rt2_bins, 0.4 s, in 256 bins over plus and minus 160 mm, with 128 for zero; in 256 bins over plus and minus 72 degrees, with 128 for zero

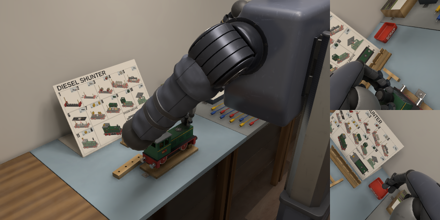R 440 -300 332, 0 0 -100, 94 34 0, 78, tips 15 0 124, 24 93 126, 7 93 126, -10 40 66, -21 39 59. L 396 -104 132, 0 0 -100, -90 43 0, 15, tips 15 -30 124, 24 -59 126, 6 -60 126, -10 -40 66, -21 -39 60. Base. Camera -257 766 774, 58 -66 -48, -75 -66 0

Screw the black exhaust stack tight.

0 128 128 128 128 128 128 48 128 128 128 128 128 128 128 128 128 128 128 128 128 128 128 130 129 130 127 127 75 255 129 120 125 127 131 126 128 131 127 128 128 124 128 128 126 128 128 128
